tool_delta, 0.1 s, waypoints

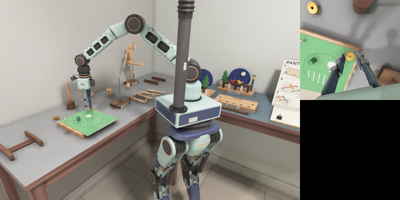R -369 499 1056, 0 100 0, 3 0 100, 38. Base. Camera 1438, 0 40 92, 100 -1 0

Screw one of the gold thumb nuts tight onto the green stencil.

R500500500500500425500 B500500500
